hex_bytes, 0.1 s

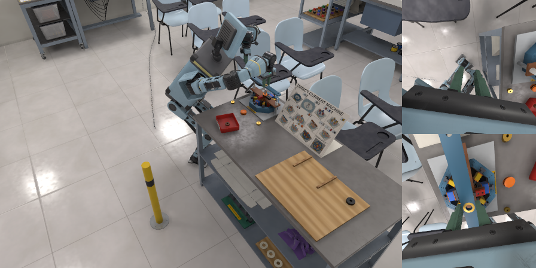R 403 1209 1818, -1 100 -1, -85 -1 -52, 30. L 297 1211 2163, 0 100 -1, 13 -1 -99, 25. Base. Camera 1395, -3 67 74, 100 4 0

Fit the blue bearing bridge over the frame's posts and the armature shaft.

7FB7F7846800800800D22800800800800800800C66800800800
